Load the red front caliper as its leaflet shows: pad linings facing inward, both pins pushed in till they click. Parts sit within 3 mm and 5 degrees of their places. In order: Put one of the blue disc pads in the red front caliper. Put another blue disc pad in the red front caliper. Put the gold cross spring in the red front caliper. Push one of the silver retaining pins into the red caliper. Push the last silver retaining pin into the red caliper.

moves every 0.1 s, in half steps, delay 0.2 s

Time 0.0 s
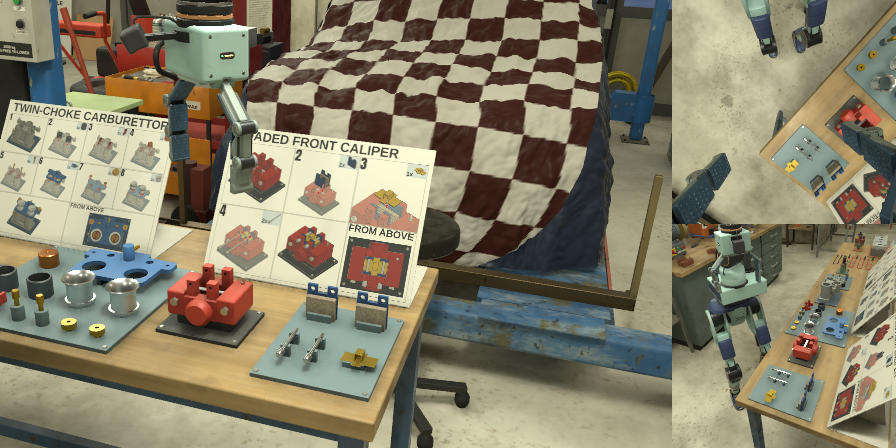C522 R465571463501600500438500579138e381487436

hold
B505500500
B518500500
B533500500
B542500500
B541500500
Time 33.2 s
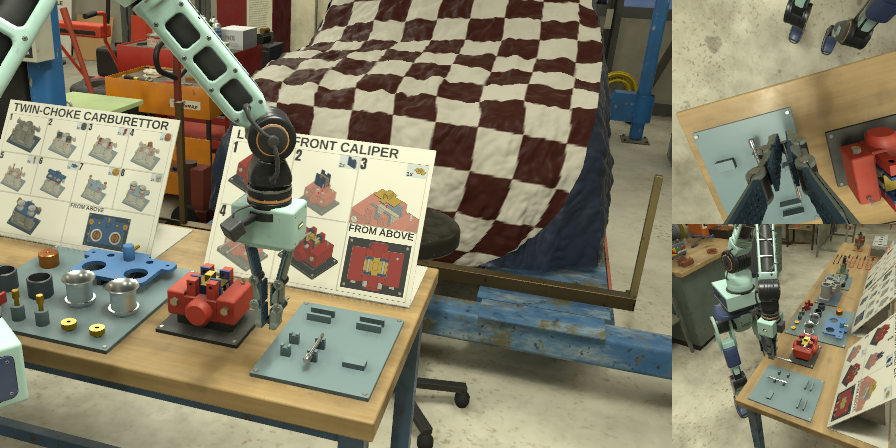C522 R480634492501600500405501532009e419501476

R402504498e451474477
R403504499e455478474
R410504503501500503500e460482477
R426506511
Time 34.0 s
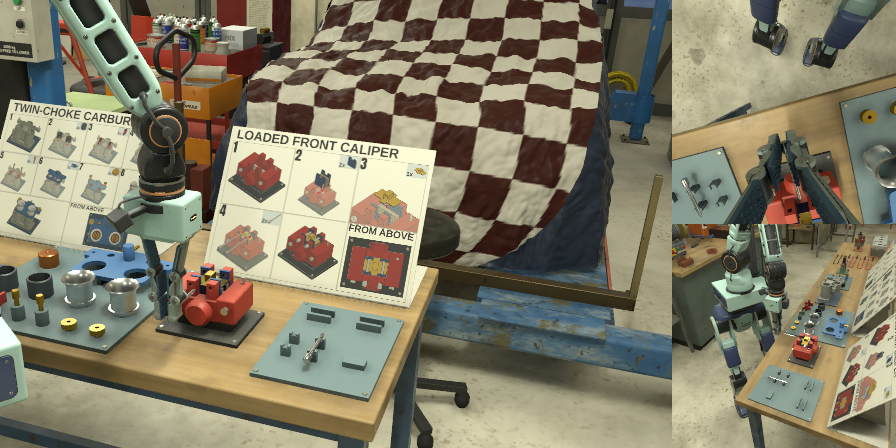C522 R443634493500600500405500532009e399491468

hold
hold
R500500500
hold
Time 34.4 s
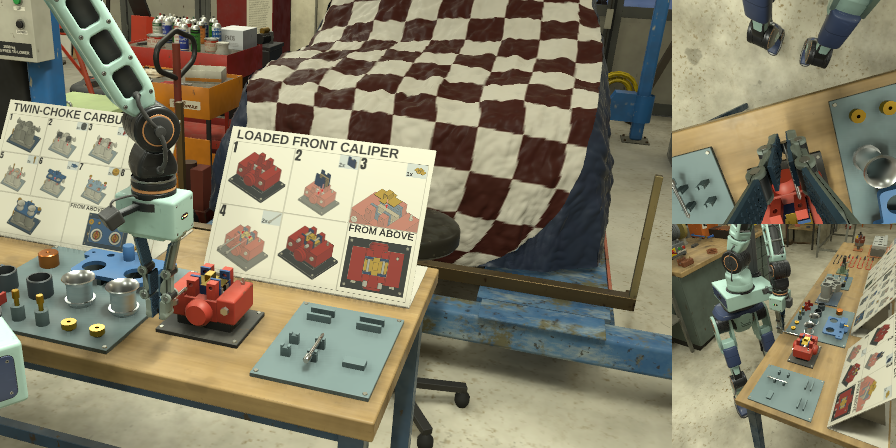C522 R439635496500600500405500532009e398492469

R504498505
R509496509
R508498511498498499500
R505500512
R505500516
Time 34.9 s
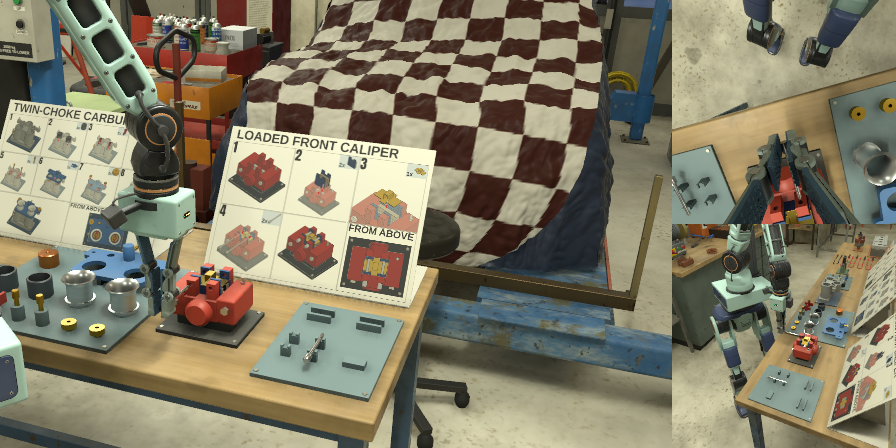C522 R440634497500600500405500532009e398492470

R506498519
R507500522
R508500527
R511500531
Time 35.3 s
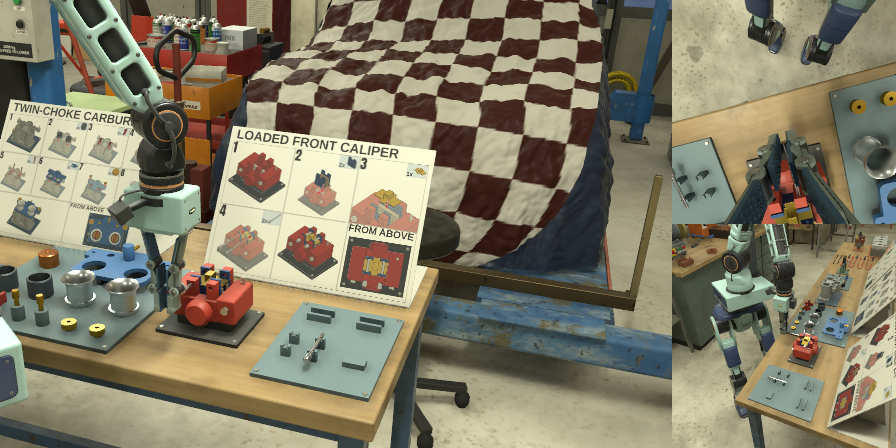C522 R442634501500600500405500531009e399493472

R511500531
R512500533
R513498536
R515498540504500497500
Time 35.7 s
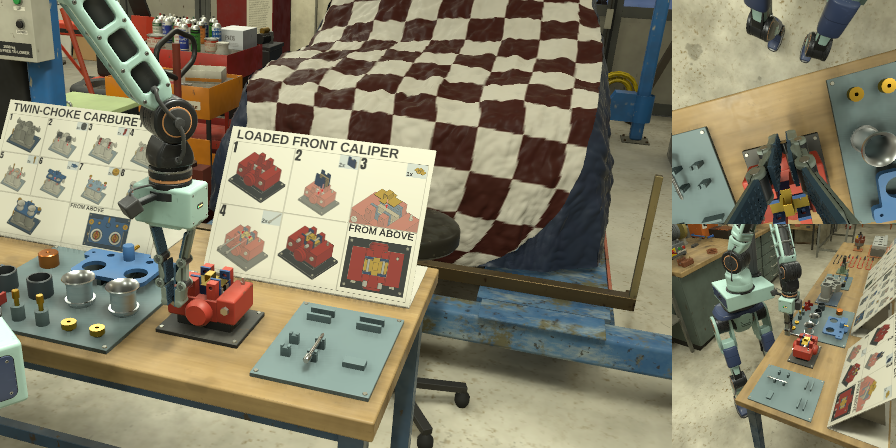C522 R443635506500600499405500531009e399495476

R514498541
R514498539
R514498534
R512498529
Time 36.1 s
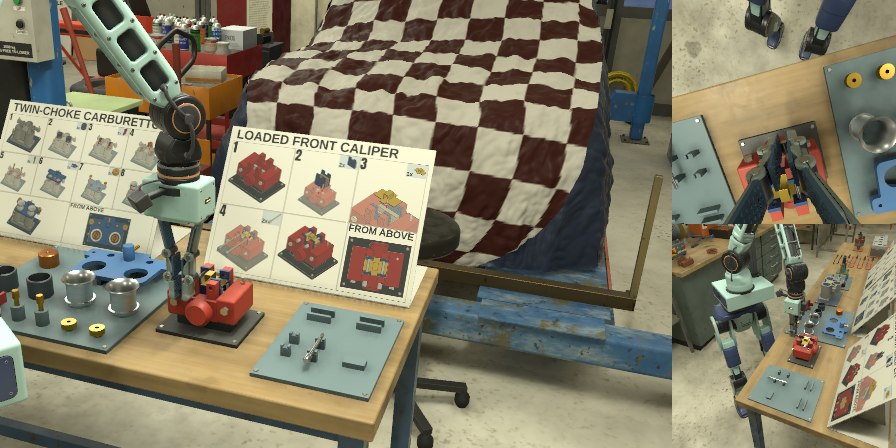C522 R445635511499600499405500531009e400497480

R510498523
R509498518
hold
hold
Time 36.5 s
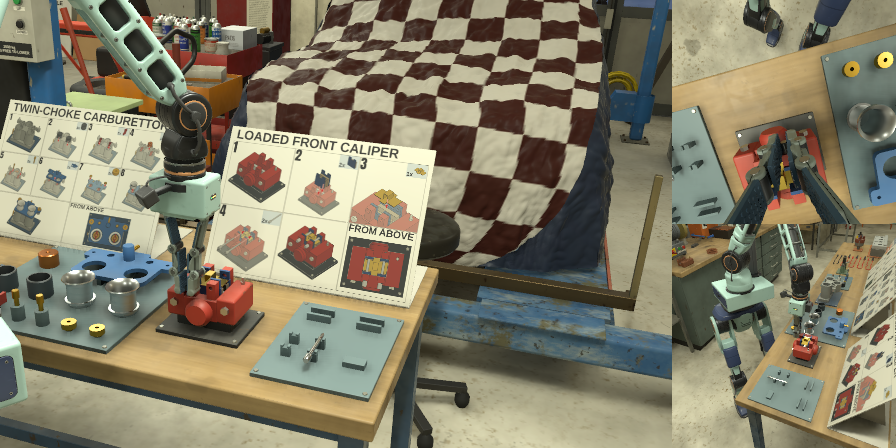C522 R446635516499600498405500531009e401498482

R505500512
R502500505
R500500500
R499500497
R497500496
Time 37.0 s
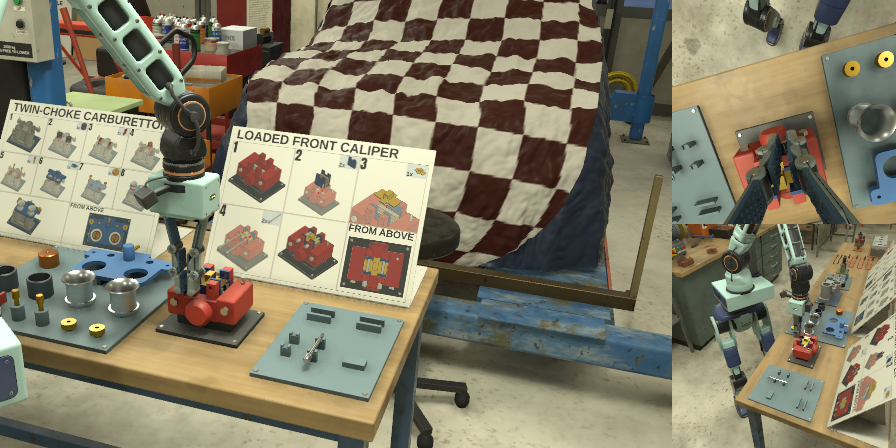C522 R446635516500600499405500531009e400498482

hold
hold
R499500497500500500514
hold
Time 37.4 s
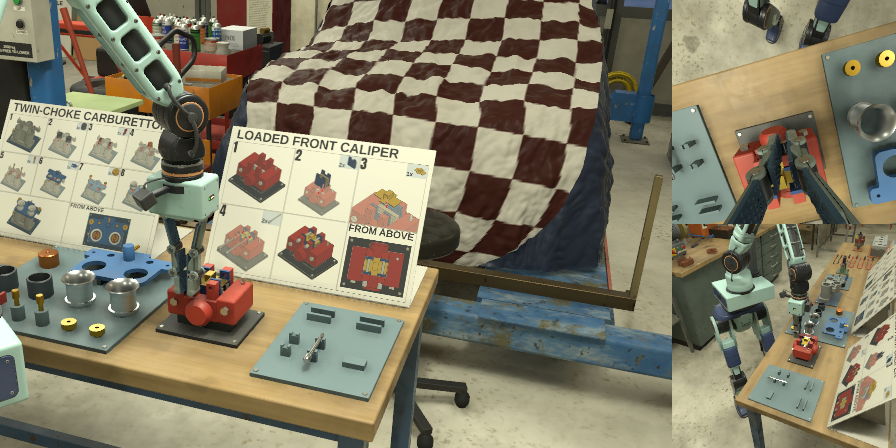C522 R446635516501600500405500531009e400497481

hold
hold
hold
hold
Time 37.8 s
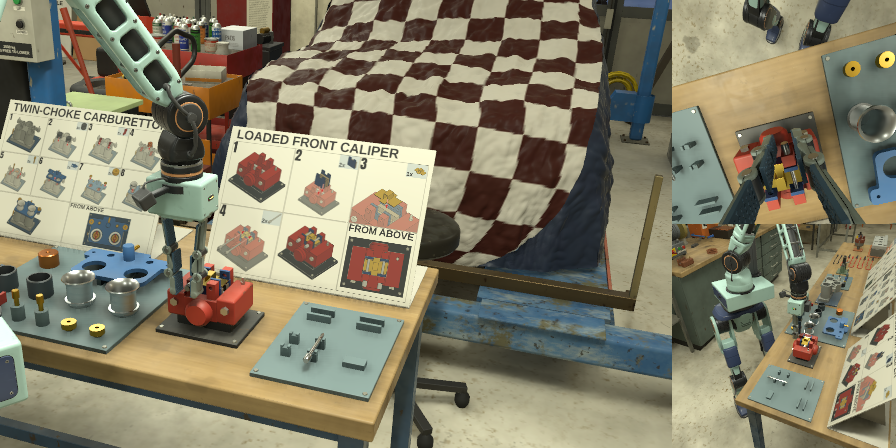C522 R446635515501600500405500531023e400497481

R497490492
R497478485
R500468475
R512466468499500502504
R539478464
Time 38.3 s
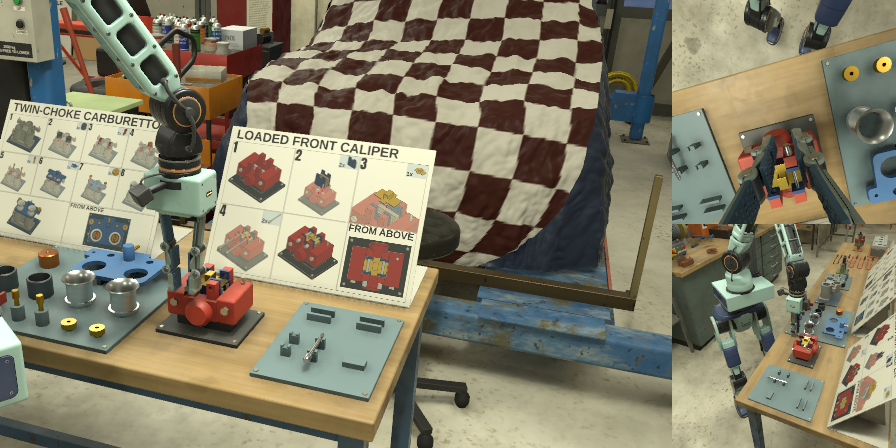C522 R446631513501600500405501531023e399496478

R568490465e523506503
R586498466
R595500461
R596502460
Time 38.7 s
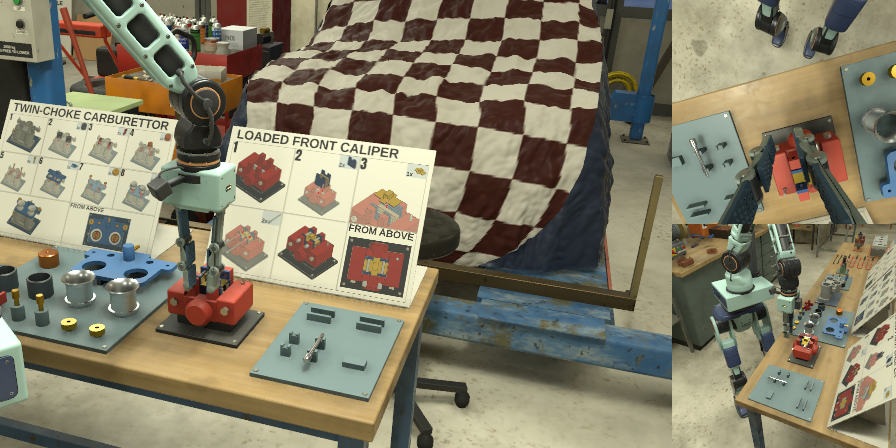C522 R456627505500600500405500531027e401494474

R596504460
R595510461
R587518464
R571528472
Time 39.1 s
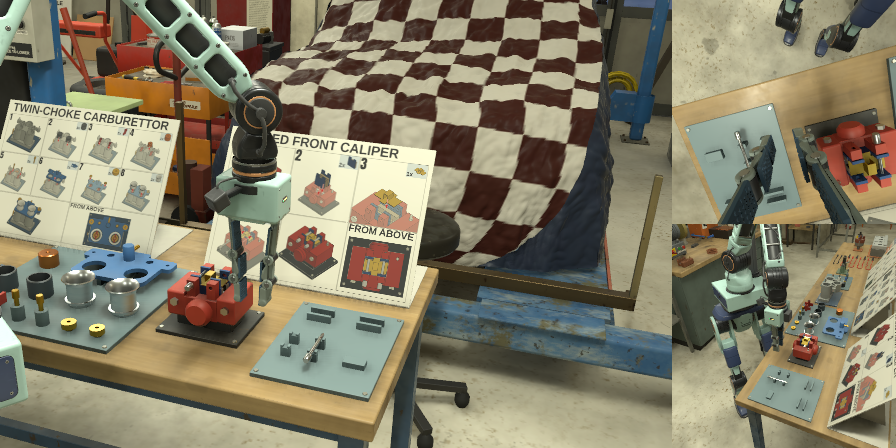C522 R477628496499600500405499531027e413498476

R552534478
R541540483
R532544487
R523540491e527526514
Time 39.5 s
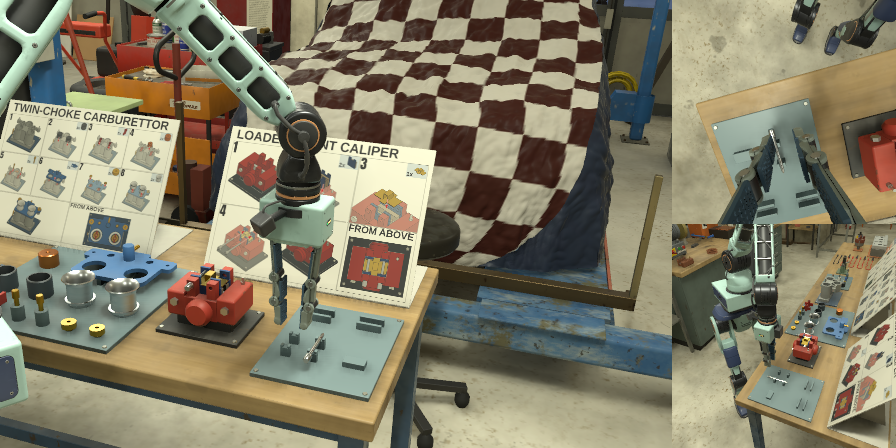C522 R492634490499600500405499531027e426505478

R513530496
R504514500
hold
hold
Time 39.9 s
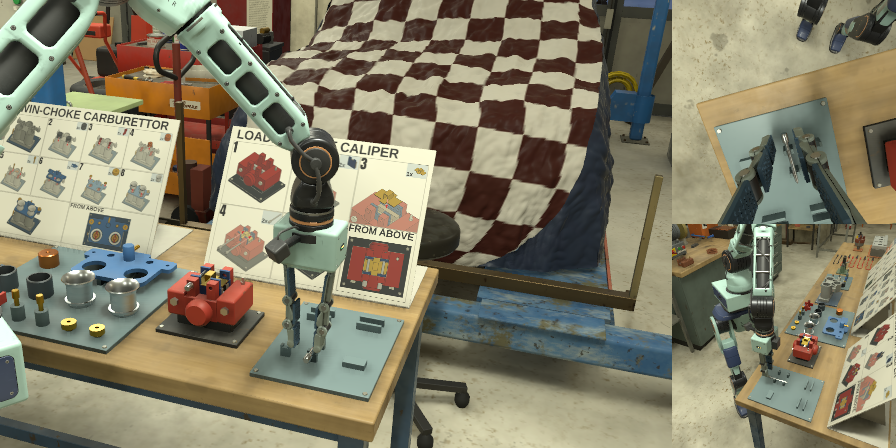C522 R496642489499600500405500531027e432511481

hold
R500508500
R501518498
R500526500
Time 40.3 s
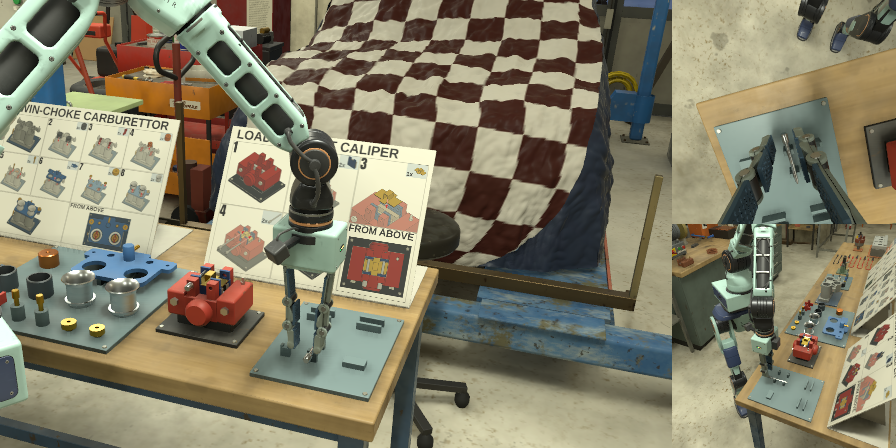C522 R496642489500600500405500531027e432511481

R500528500
R500524500
R500520500
hold
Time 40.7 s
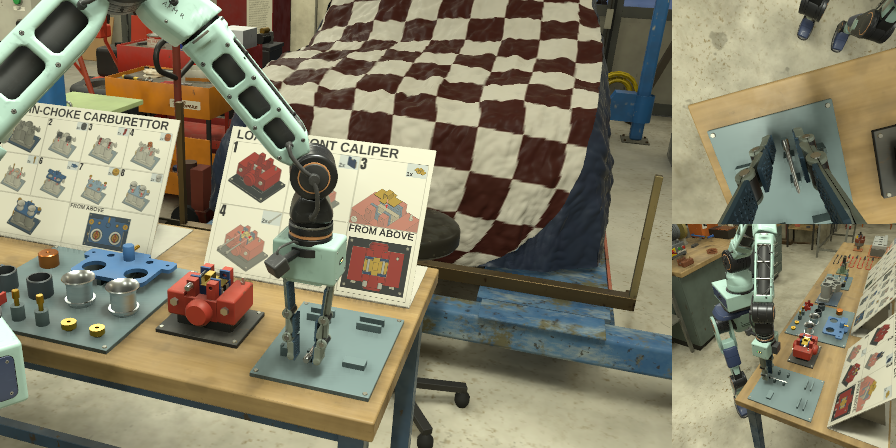C522 R496648488500600500405500531027e435514482

hold
R500500500
R500500500500500500473
hold
hold
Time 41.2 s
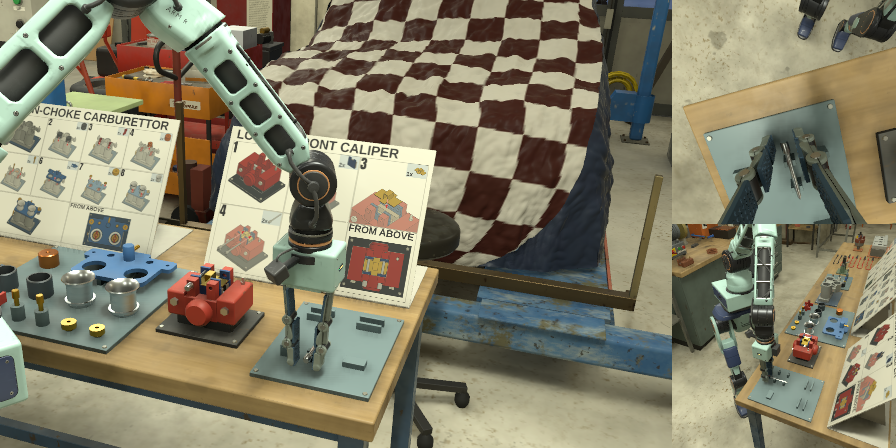C522 R496650488500600500405500531027e436515482

hold
hold
hold
hold
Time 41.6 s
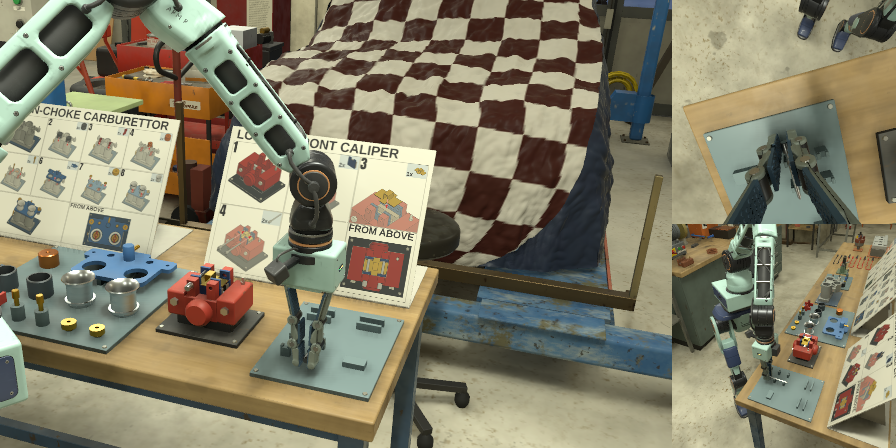C522 R496650488500600500405500531010e436515482

hold
hold
hold
R498488499
R498472499
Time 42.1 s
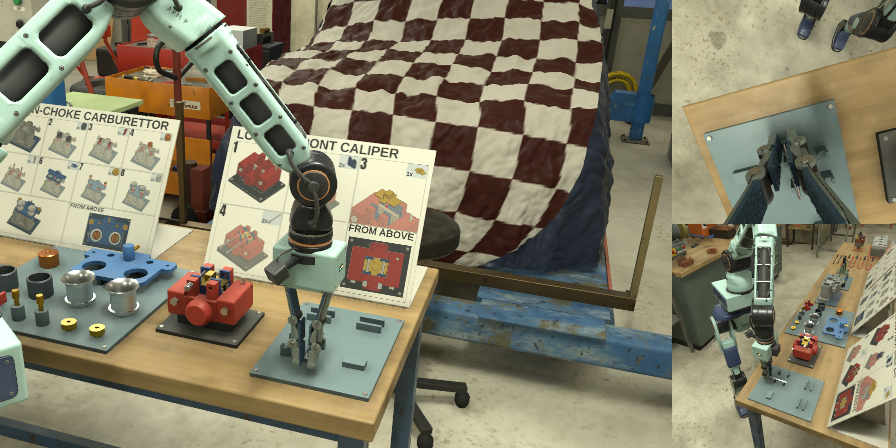C522 R496650488500600500405500531009e436515482

R498450499
R492434498
R473434500
R450446501
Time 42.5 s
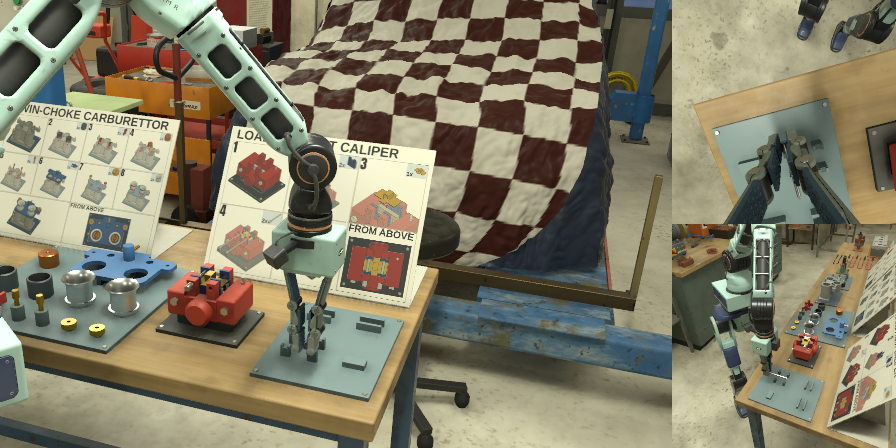C522 R496644488500600500405500531009e433512480

R424470499
R407490497e438462485
R400500497
R396504500
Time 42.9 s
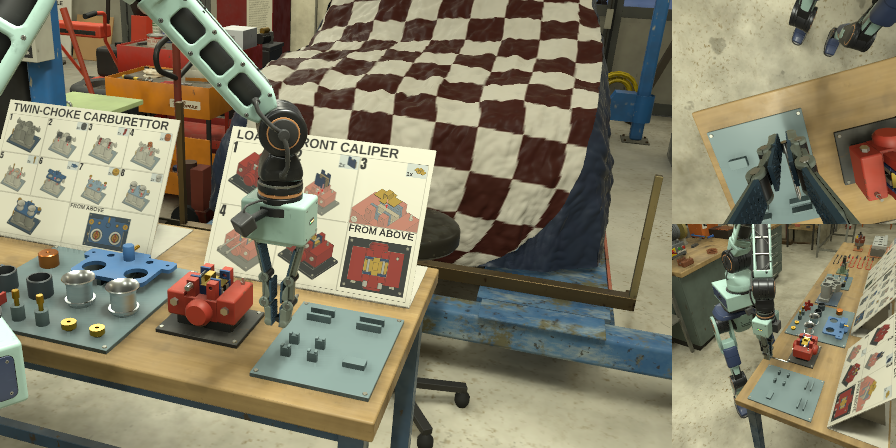C522 R485632488500600500405500531009e422502476

R401506500
R409506502
R425506510
R445506519
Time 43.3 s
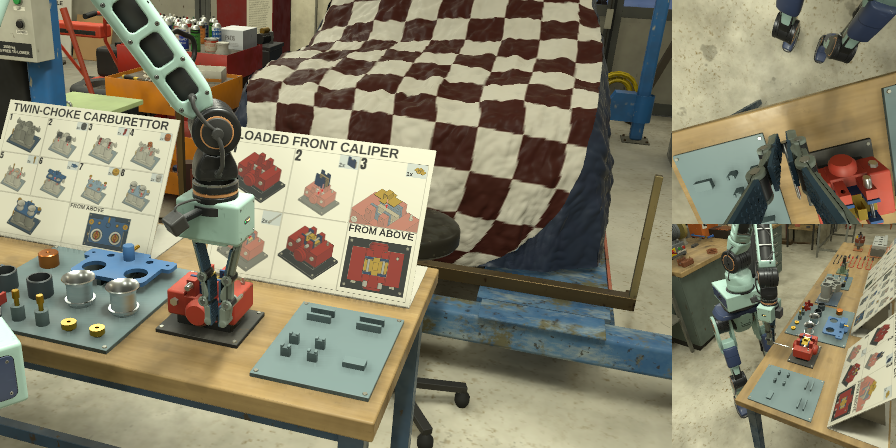C522 R460633488501600500405501531009e409495471

R464506522
R478504520
R489502512
hold
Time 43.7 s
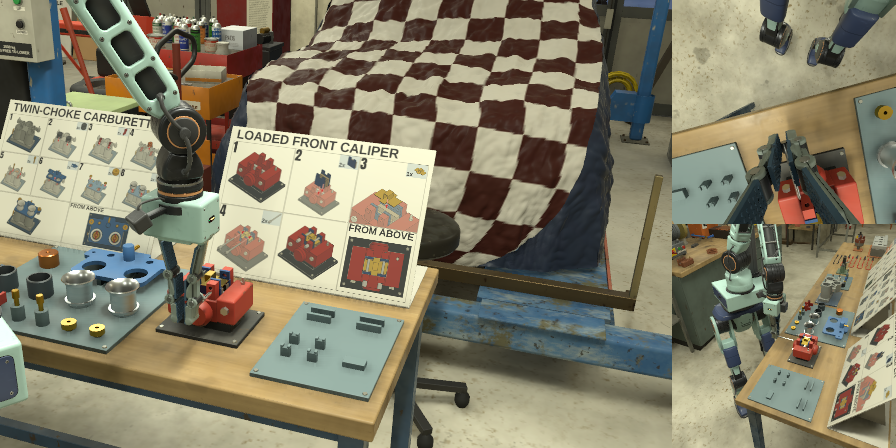C522 R450634492500600499405501531009e403493470

hold
hold
R503500506
R506500510
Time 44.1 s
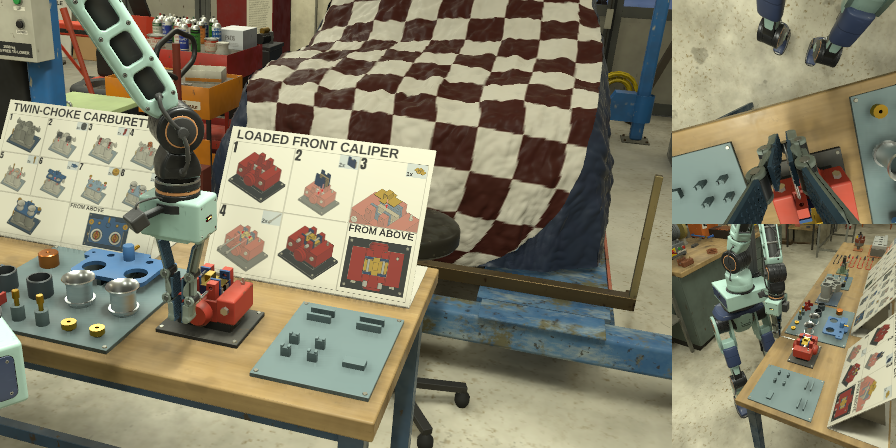C522 R448634493500600500405500531009e402493470

R505500512
R504500513
R505500516
R506500519
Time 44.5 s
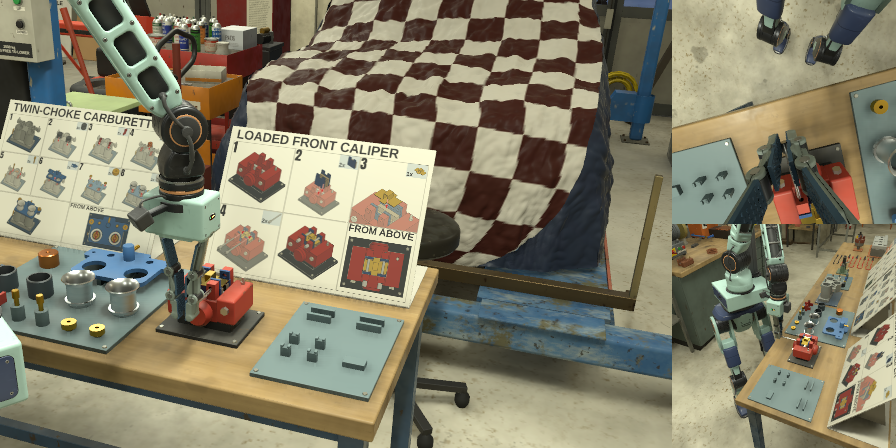C522 R450634495500600500405500531009e403493471

R509500523
R509500525
R511498531
R511500531
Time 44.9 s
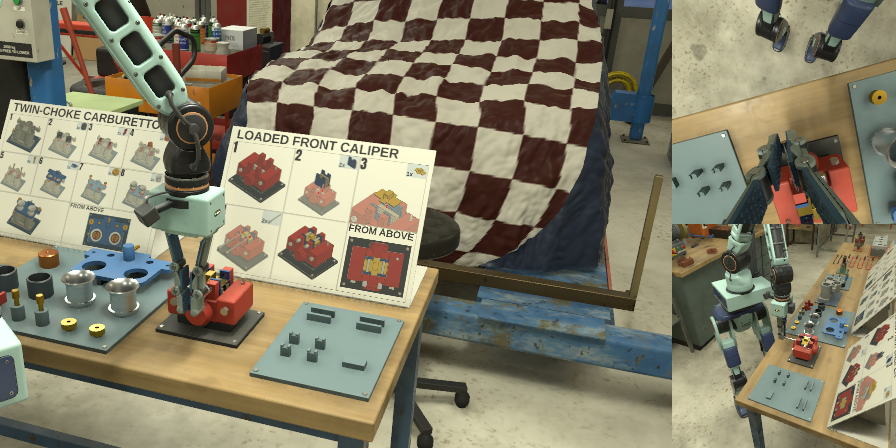C522 R451634500500600500405500531009e403494474

R512500533e498510521
R513500536e497512523
R514500541
R515498540
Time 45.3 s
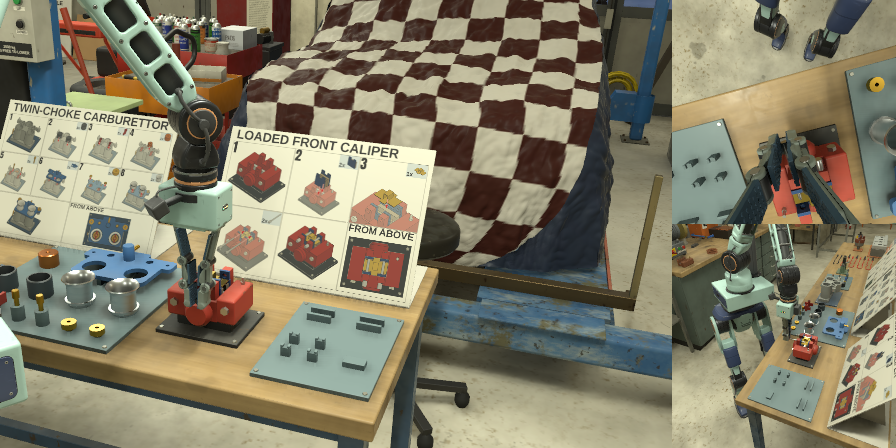C522 R453634505499600499405499531009e404497478

R515498537504500497500
R514500534
R512500529
R511498522
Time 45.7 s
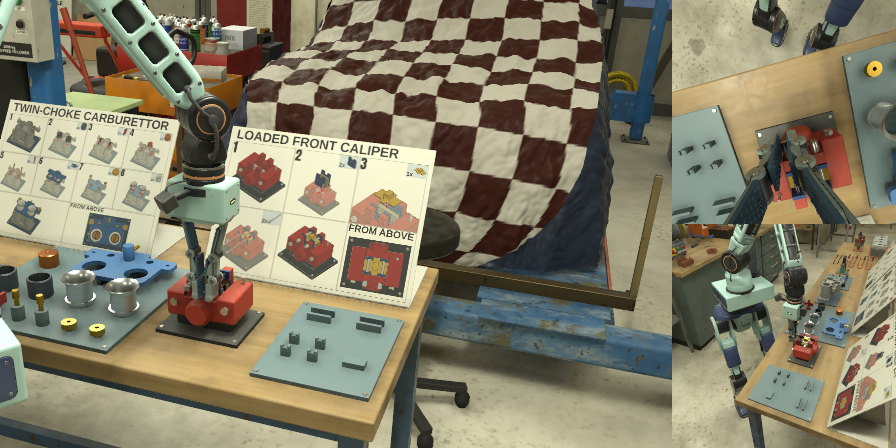C522 R454634511499600498405499531009e404499482

R509498518
hold
hold
R505500512
R502500505
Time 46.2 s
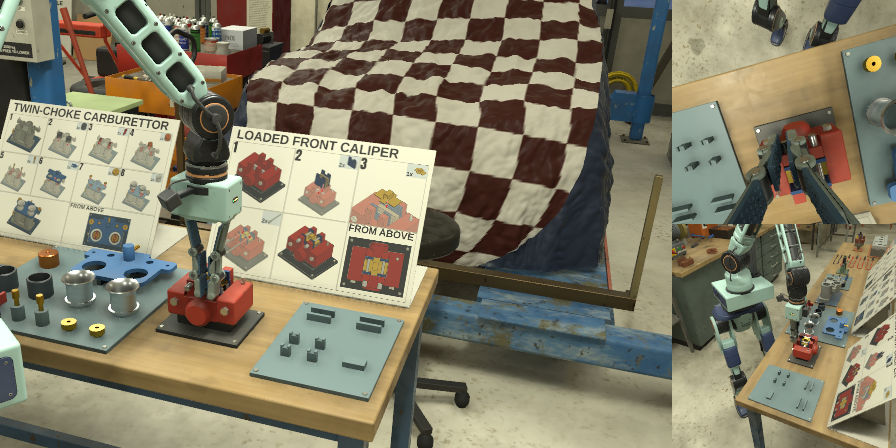C522 R455634513499600498405499531009e404500483

R500500500
R499500497
R500500496
hold
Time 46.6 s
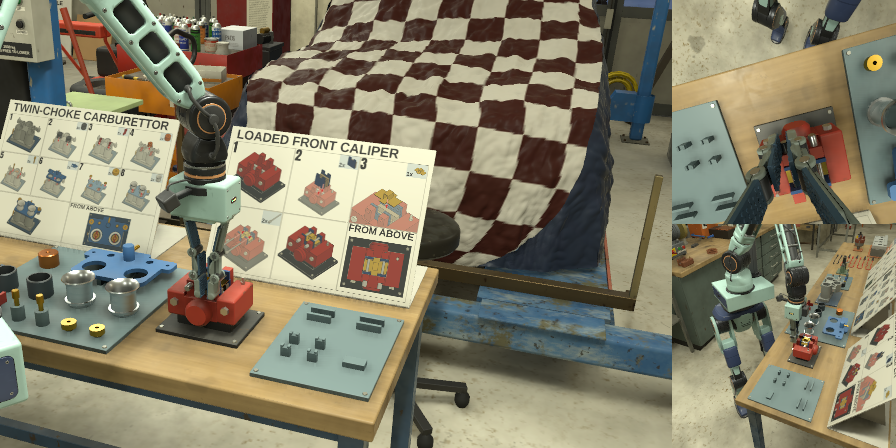C522 R455635513500600500405500531009e404499482

hold
R499500497500500500514
hold
R499500497
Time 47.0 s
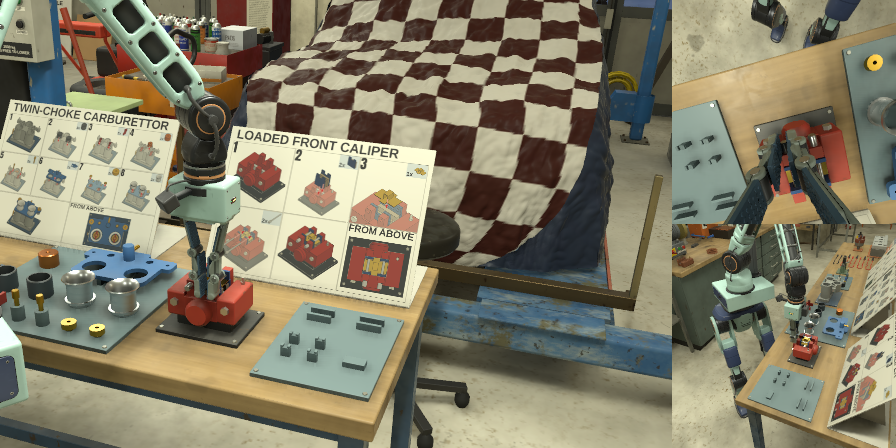C522 R455635513500600500405500531009e404499482

hold
hold
hold
R498490495
R498474487
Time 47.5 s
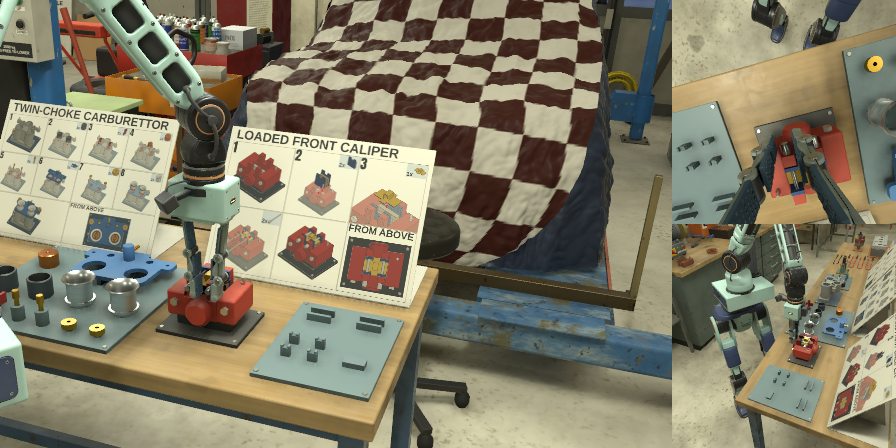C522 R455635512500600500405500531023e404499482

R497448485
R495426488500500500540
R496418491499500502540
R497420494497500501540
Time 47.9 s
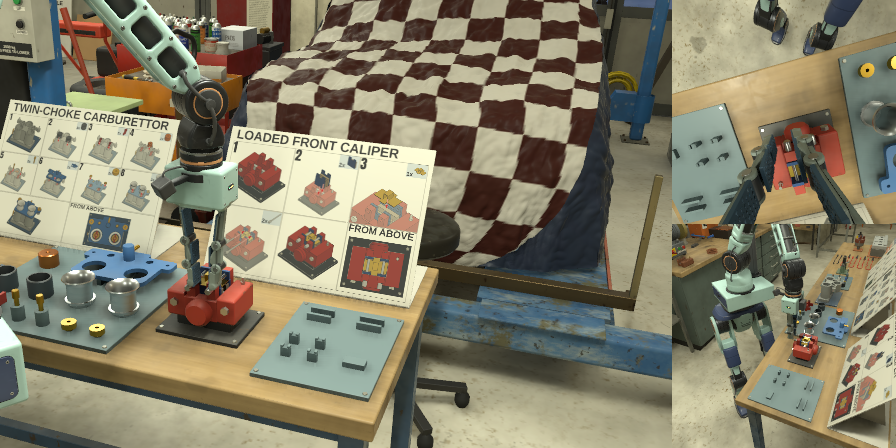C522 R454626510500600500405500531023e402495476

R500438496498500499540
R499464497500500500540
R501484498499500502529
hold
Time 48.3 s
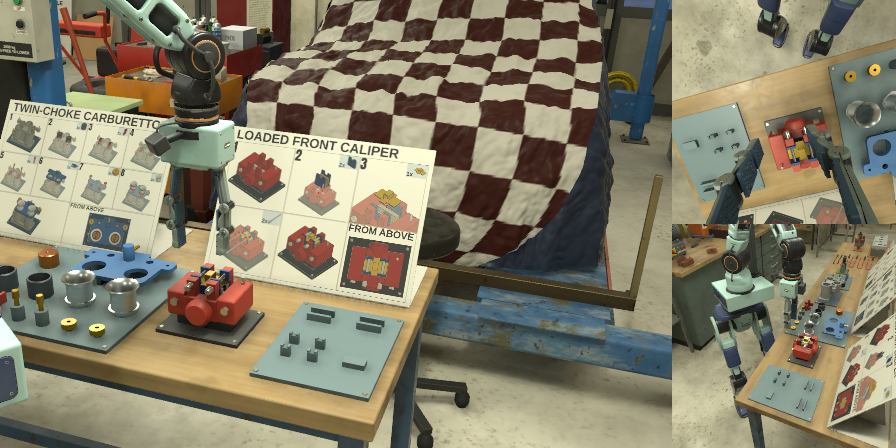C522 R453611509501600500405500531069e396490465

hold
hold
hold
hold
